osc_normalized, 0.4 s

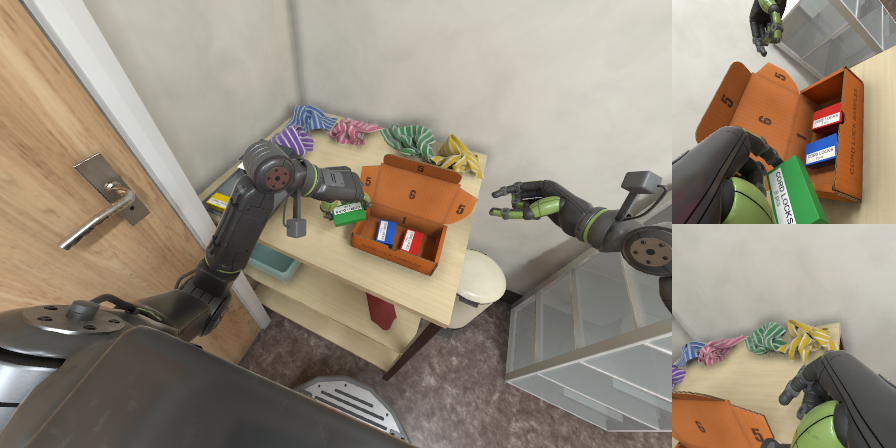R 543 -157 956, 8 84 -53, 100 -10 -1, 21, tips 15 21 124, 16 72 125, 6 43 75, -10 40 66, -22 39 60. L 456 132 909, 31 -3 -95, -51 84 -19, 44, tips 15 -7 125, 15 -87 125, 6 -45 63, -10 -42 56, -22 -42 51. Base. Camera 93 26 1335, 59 22 -78, 35 -94 0

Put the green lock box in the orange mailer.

[0.000, 0.000, 0.000, 0.000, 0.000, 0.000, 0.55, 0.000, 0.000, 0.000, 0.000, 0.000, 0.000, 0.000, 0.000, 0.000, 0.000, 0.000, 0.000, 0.000, 0.000, 0.000, 0.020, -0.323, -0.022, 0.044, 0.083, -0.445, 0.41, 0.000, 0.000, 0.000, 0.000, 0.000, 0.000, 0.000, 0.000, 0.000, 0.000, 0.000, 0.000, 0.000, 0.000, 0.000, 0.000, 0.000, 0.000]
